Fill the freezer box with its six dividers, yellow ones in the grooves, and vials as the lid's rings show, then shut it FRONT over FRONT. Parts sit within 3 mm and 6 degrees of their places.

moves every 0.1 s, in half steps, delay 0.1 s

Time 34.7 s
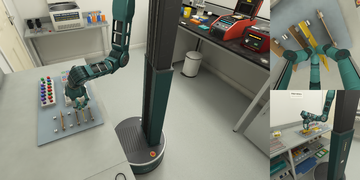C540 R428649398500600499581500441000t500494653i509505652m494504652e480602441

R477492568499500497500
R466498599498500496500
R463500615496500495500
R461500619496500495500
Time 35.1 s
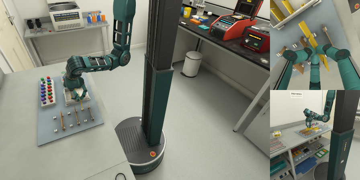C540 R423646412502600498581498441000t500494653i509505652m494504652e482603447

R461500619498500496500
R463502611498500499500
R473506582498500499500
R483510551
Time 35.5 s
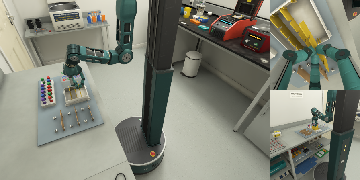C540 R415646437505600495581493441000t500494653i509505652m494504652e485604453

R491516523
R497518505
R501512498
R501504498
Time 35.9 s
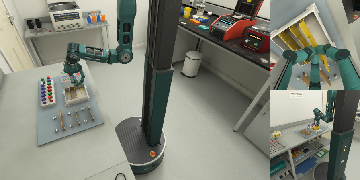C540 R412649444506600495581492441000t500494653i509505652m494504652e486604454

hold
hold
R498504499502496504500
R498508499506494506500
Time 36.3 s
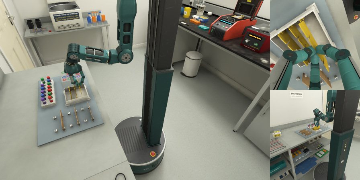C540 R412649444505600495581493442000t500494653i509505652m494504652e486604454

R500512500506496506500
R500512500
R499508502
R498506503
